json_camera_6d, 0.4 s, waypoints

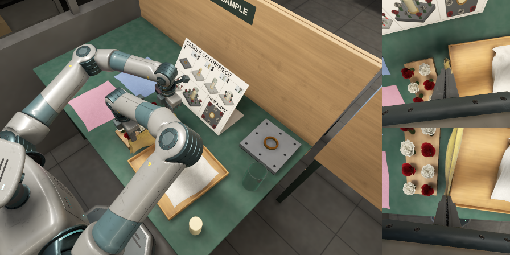R -252 45 1081, 0 54 84, 62 67 -42, 2. L -97 -56 1147, -1 54 84, 62 67 -42, 2. Base. Camera 1078, 1 -54 -84
{"right": {"position": [-0.252, 0.045, 1.081], "rotation": [0.788, -0.520, 0.331, 0.616, 0.666, -0.421], "gripper": 0.002}, "left": {"position": [-0.097, -0.056, 1.147], "rotation": [0.788, -0.511, 0.342, 0.615, 0.665, -0.423], "gripper": 0.002}, "base": [0.000, 0.000, 0.000]}

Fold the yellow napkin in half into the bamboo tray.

{"right": {"position": [-0.245, 0.056, 1.084], "rotation": [0.787, -0.515, 0.339, 0.616, 0.672, -0.411], "gripper": 0.000}, "left": {"position": [-0.091, -0.045, 1.150], "rotation": [0.788, -0.513, 0.340, 0.615, 0.675, -0.408], "gripper": 0.000}, "base": [0.000, 0.000, 0.000]}
